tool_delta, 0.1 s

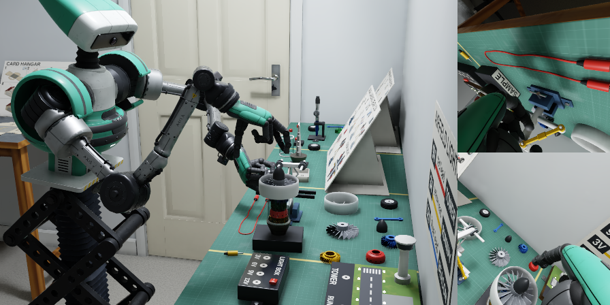R 69 374 1245, 13 99 6, 99 -13 -4, 96, tips 15 -12 123, 23 101 126, 6 106 126, -10 40 66, -21 40 59. L 125 522 1460, 98 16 -12, 19 -60 77, 10, tips 17 -29 106, 18 -65 108, 6 -43 74, -10 -40 66, -22 -39 60. Base. Camera 617, -1 29 96, 100 2 0

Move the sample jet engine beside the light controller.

R499504500501500502500t500500500i500504498m500500500r500499499l500500500 L500515491503513487501t500500500i500500500m500500500r500500500l500500500 B500500500
